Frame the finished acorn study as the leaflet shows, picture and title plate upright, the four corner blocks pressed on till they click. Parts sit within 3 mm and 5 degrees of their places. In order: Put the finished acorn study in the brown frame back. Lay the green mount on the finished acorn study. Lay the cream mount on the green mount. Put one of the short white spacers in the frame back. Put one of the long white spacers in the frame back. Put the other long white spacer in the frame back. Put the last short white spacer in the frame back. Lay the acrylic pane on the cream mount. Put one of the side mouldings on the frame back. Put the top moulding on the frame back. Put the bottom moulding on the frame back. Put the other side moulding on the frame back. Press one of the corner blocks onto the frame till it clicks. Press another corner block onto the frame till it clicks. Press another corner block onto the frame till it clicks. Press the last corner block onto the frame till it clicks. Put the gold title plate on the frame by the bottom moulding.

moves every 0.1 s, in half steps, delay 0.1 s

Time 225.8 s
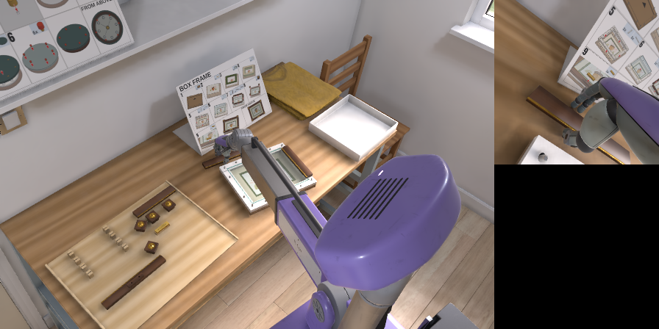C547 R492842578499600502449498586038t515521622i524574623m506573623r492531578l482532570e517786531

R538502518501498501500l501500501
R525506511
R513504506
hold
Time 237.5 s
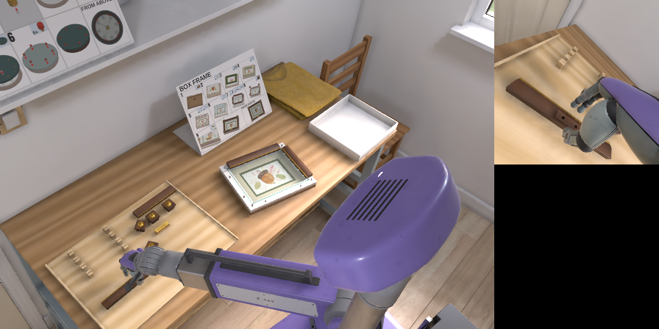C547 R426836436502600499426502567037t515522622i523574624m506574623r492531578l482532571e471779412

R503520500
R501512501
hold
R503500500499500501500
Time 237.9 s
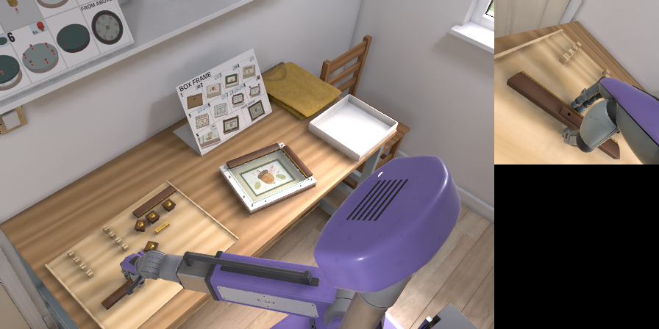C547 R426841436502600499426502567037t515522622i523574624m506573623r492531578l482532571e471782412

Ri500499499m501501500
hold
Rt500503500i500491500m500496500
Rt500505500i500496500m500495500
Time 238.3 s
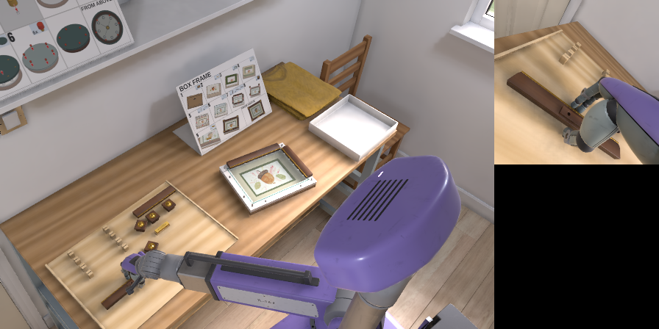C547 R426841436501600499426501567037t515522622i523573623m506574623r492531578l482532571e472782413

Rt500505500i500496500
Rt500505500i500497500m500494500
Rt500499500m500494500
Rt500499500m500494500
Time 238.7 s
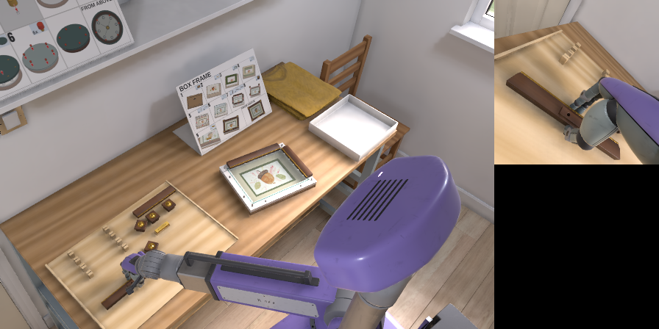C547 R426841436501600499426501567029t515526622i523568623m506571623r492531578l482532571e471782413

Rm500492499
Rm500492499
Rm500491499
Rm500495499
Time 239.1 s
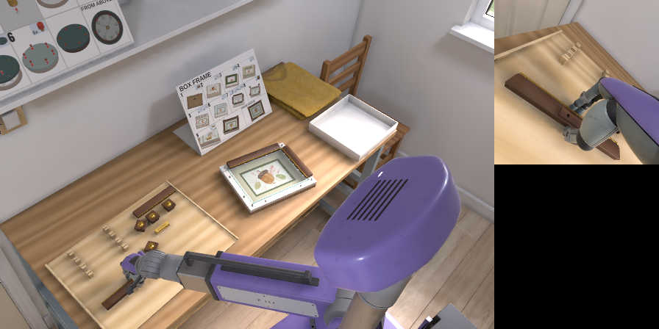C547 R426841436501600499426501567029t515524622i524567623m506568624r492531578l482532571e471782413

Rt500507498i500494499m500495498r500500499l500500499
Rt501512497i499492499m500493497r500499496l501500497
Rt501515496i499490498m499492497l502499496
Ri499491498r500499496l502499496
R503490500r500499496l502499496
R503470500r500499496l501499496
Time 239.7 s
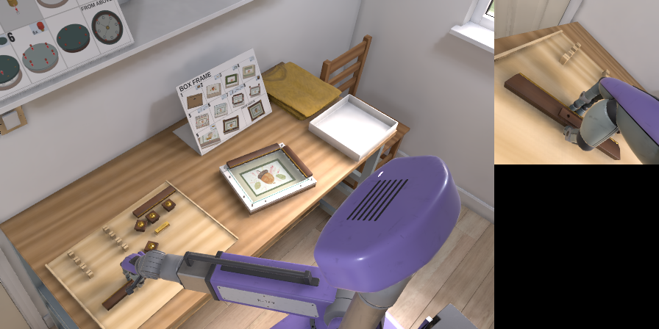C547 R426841436501600499426501567025t515525622i524565623m506566623r492530575l483531566e471782413

R503438503r500499496l501499496
R505406507r500499496l501499496
R516406533500502500500t502514496r500499496
R536434577500504500500r500499496l500500498
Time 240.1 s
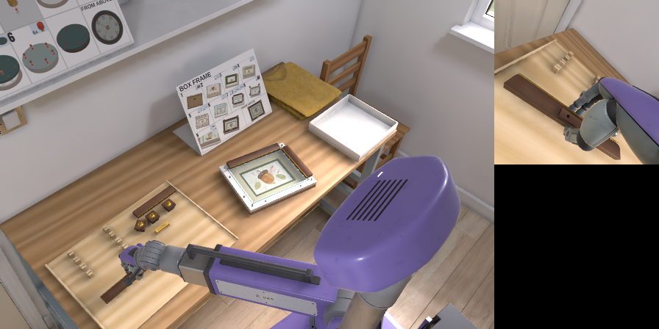C547 R427827437501600499426501567025t515525622i524565623m506565623r492529570l484530561e472773413

R553466612500506500500m500494498r500499496
R567488624500508500500
R574496622500508500500r500500496l500501499
R578498617501508499500
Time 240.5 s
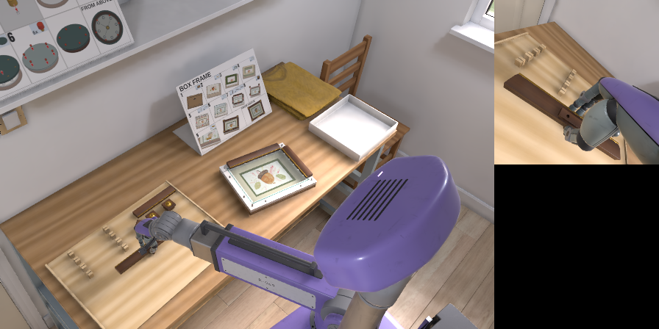C547 R437821459501600498429502571025t515525622i524565623m506565623r492528567l483530559e479766428

R585498616503508500500
R590498610503508500500
R598498606501508501500r500500497l501501499
R602498602500508500500
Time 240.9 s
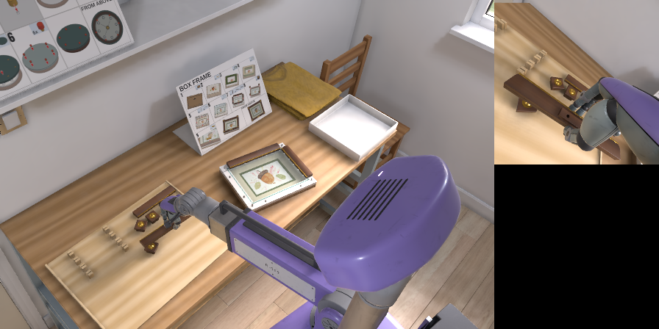C547 R454821482501600499433502574025t515525622i524565623m506565623r492528565l483531557e492766446

R606498594501508499500
R609498589501508499500
R614498583501508499500
R618498578501508499500
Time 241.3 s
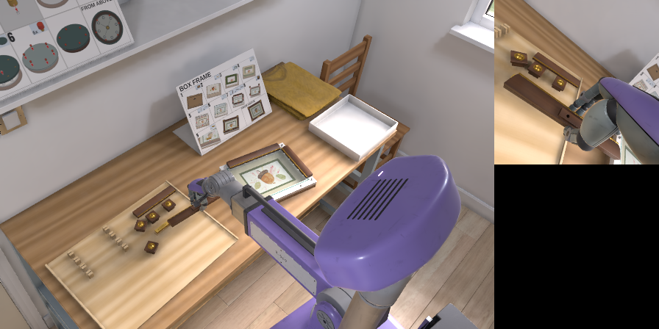C547 R475821501500600498437502577025t515525622i524565623m506565623r492528564l483531556e508766461

R625498574501508499500
R626498566501508499500
R628498558501508499500
R630498552501508499500
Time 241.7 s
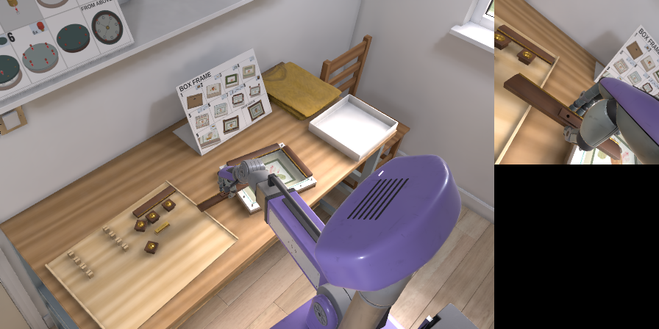C547 R500821516500600498441501581025t515525622i524565623m506565623r492528564l483531556e527766473

R634498548500508500500
R637500542500508500500
R638500532501508499500
R636500525500508497500
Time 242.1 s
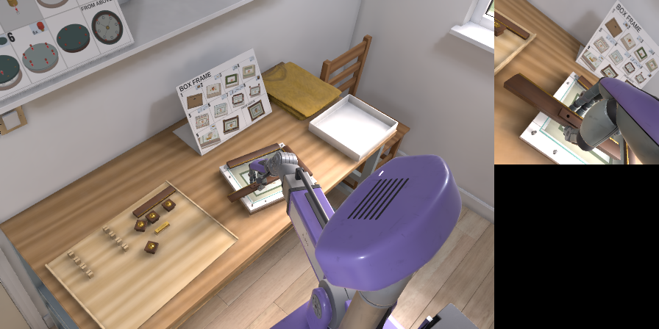C547 R527821526500600498445501584025t515525622i524565623m506565623r492528564l483531556e548766481

R616508517500506497500
R587526511500506497500
R553538504
R521542500
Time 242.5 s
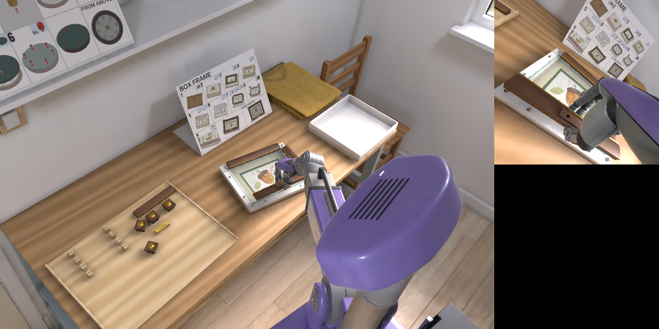C547 R549824530500600499449501586025t515525622i524565623m506565623r492528564l483531556e566768484

R506530500
R499516499500500500500
hold
hold
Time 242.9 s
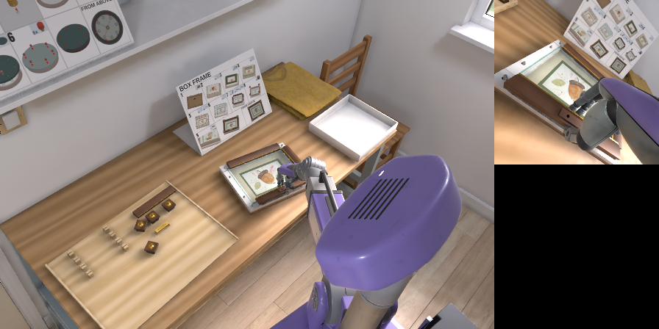C547 R550830530501600498449502586025t515525622i524565623m506565623r492528564l483531556e568773484

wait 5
R500498500500502500500
R497500503499504499500
R496502504499504499500
R497506503
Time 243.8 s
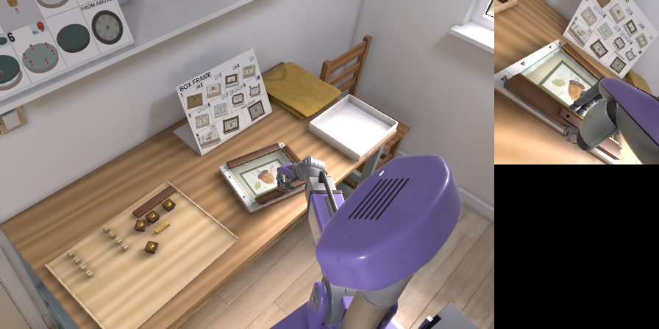C547 R550830530501600498450502587025t515525622i524565623m506565623r492528564l483531556e568773484

R500508500
R501510499
R501510499
R501510499
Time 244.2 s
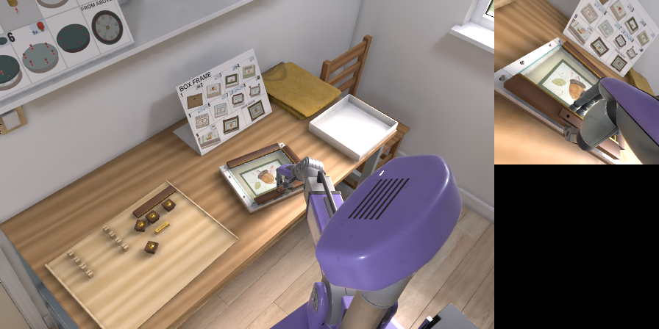C547 R549832530501600498451503587025t515525622i524565623m506565623r492528564l483531556e567775485

R500510500
R500510500
hold
R501502499
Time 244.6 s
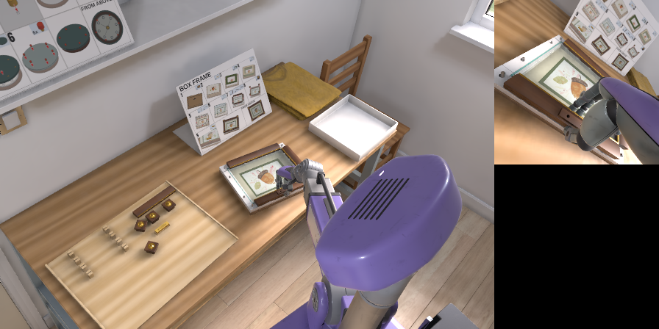C547 R550834531501600498451503587025t515525622i524565623m506565623r492528564l483531556e567777485

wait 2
Rt502511498i499493499m500496499
Rt501504500i500498500m500499500r500500499
Rt500499500i500501500m500501500r500500499
Rr499500500
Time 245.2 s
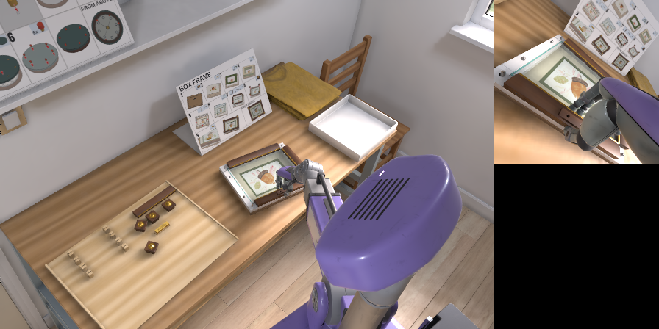C547 R550834530501600498451502587027t515524623i524565623m506566623r492528564l483531556e567777485

Rt500499500i500501500m500501500r499500500
Rt500499500i500502500m500501500r500500499
Rt500497500i500503500m500504500r501500500
Rt500495500i500507500m500509500r500500503l500500502
Rt500497500i500507500m500510500l500500508
R500498500t500500499i500504500m500509500r499501509l500499508
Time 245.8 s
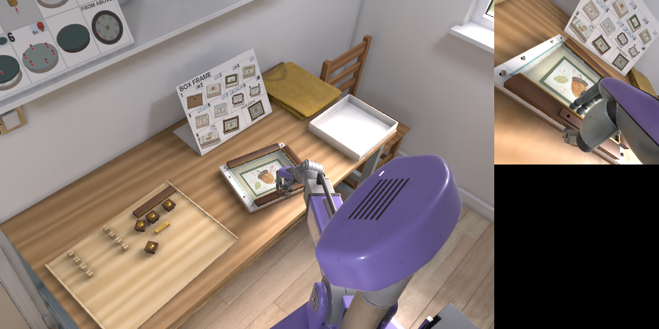C547 R550835530501600498451503587034t515520622i524569624m506569623r493528565l483531556e567777485

Rt500502500r499501506l499500506
Rt500502500m500502500l500500506
Rm500497500r500501503
Rm500496500r500501503l500500504
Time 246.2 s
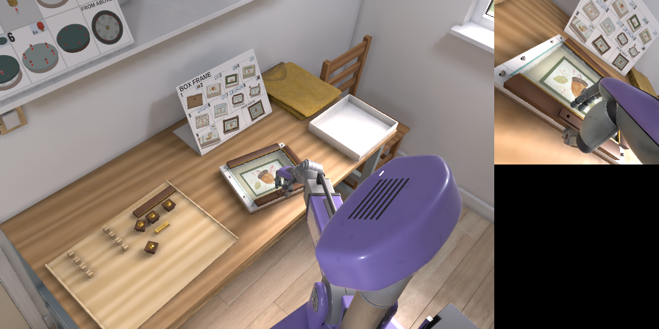C547 R550834530501600498451503587040t515520622i524574624m506578623r492529573l482531564e567777485

Rr500501503
Rl500501502
R500494500r500501502l500501502
R500476500
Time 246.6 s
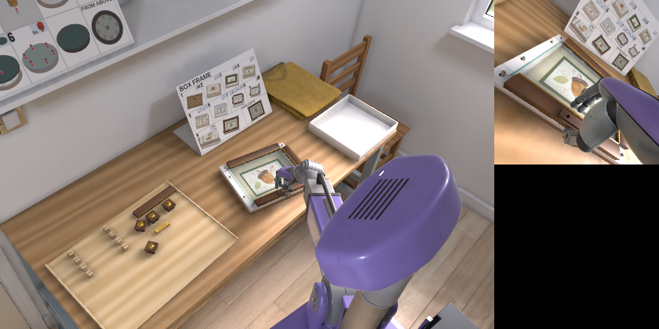C547 R550834530501600498451503587038t515521622i524574624m506574623r492530577l482531568e567777485

R496456499l500501502
R476438506500498500500
R448432513500496500500
R412454521501492501500
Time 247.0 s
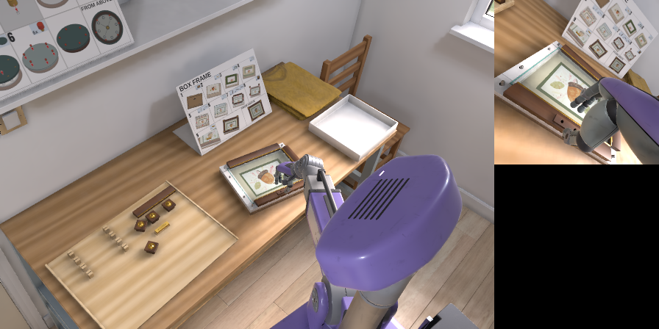C547 R548827531501600498451503587038t515521622i524573624m506574623r492531578l482532570e566771485

R382480524501490501500
R365496522501490501500
R362500516501490501500
R362500508503488503500
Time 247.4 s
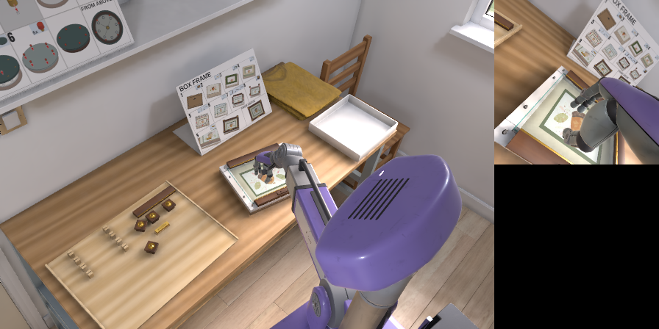C547 R526821535501600498446502584038t515521622i524573624m506574623r492531578l482532570e549766490

R363500501503488503500
R362500495503488503500
R361500491500490503500
R362500484500490503500
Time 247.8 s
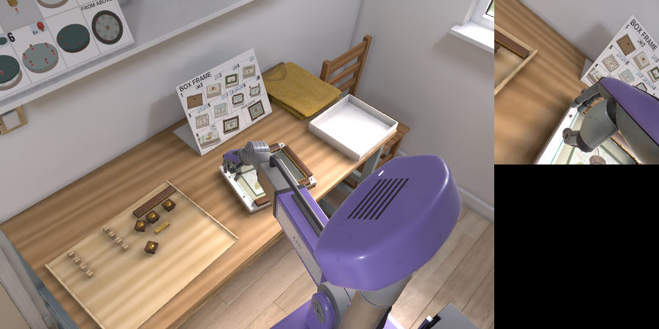C547 R498821536501600500439501579038t515521622i524573624m506574623r492531578l482532570e526767493

R361500478502490504500
R365498471503490503500
R369498466501490501500
R369498461500490503500
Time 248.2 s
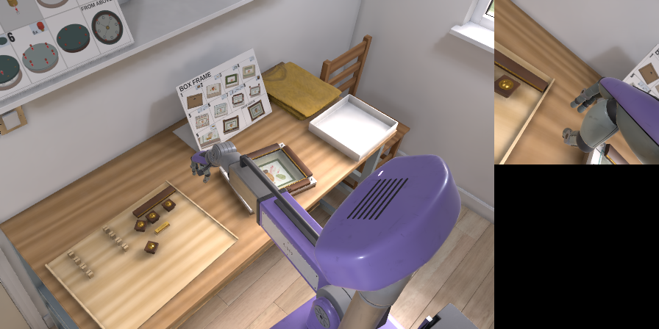C547 R469821532500600500434500575038t515521622i524573624m506574623r492531578l482532570e503767492

R370498456502490504500
R375502453502490504500
R387508453500490503500
R421526465
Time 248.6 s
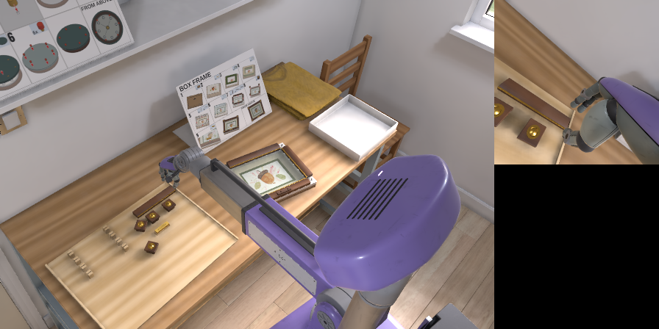C547 R439821522499600501428499570038t515521622i524573624m506574623r492531578l482532570e476768485

R456544477500496503500
R485550490
R498542496
R503522500
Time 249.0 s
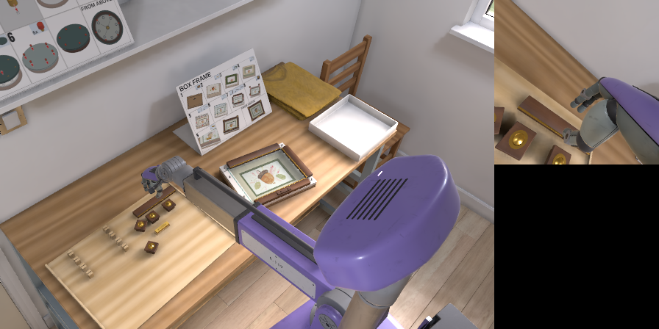C547 R431829517499600501426498568038t515521622i524573624m506574623r492531578l482532570e472775483

R503508500500500500500
hold
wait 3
R504496498
hold
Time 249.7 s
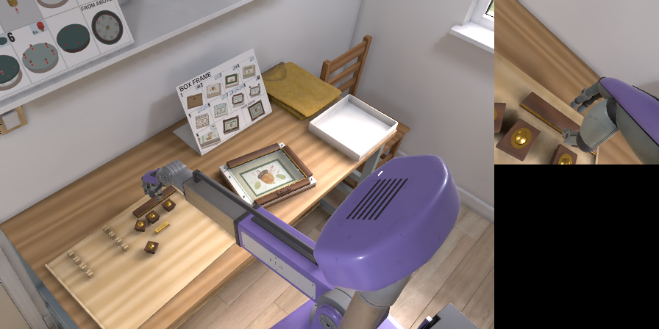C547 R431832517499600501426498568038t515521622i524573624m506574623r492531578l482532570e471778483

hold
R503496500
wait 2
R503510500
R503524500
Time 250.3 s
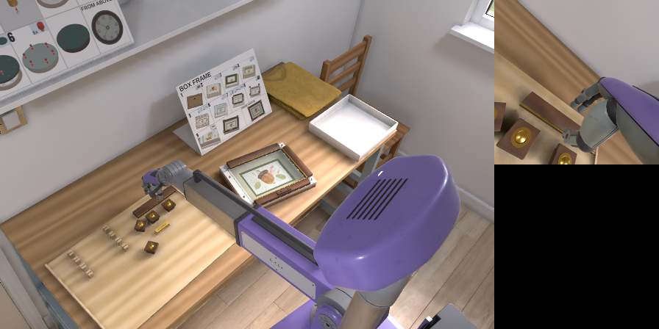C547 R431832517499600501426498568038t515521622i524573624m506574623r492531578l482532570e472777483

R501530501
R501530501
R503526500
R504520498
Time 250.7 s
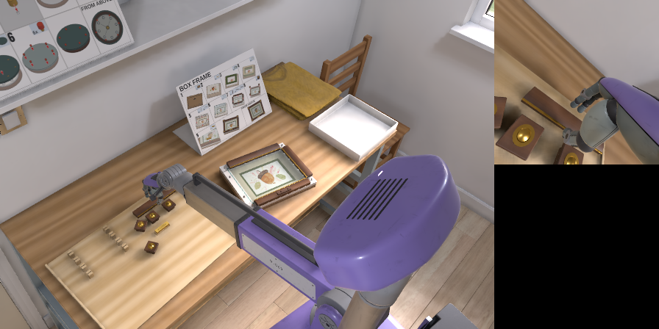C547 R431838518499600501426498568038t515521622i524573624m506574623r492531578l482532570e472782483

R503510500
hold
hold
hold
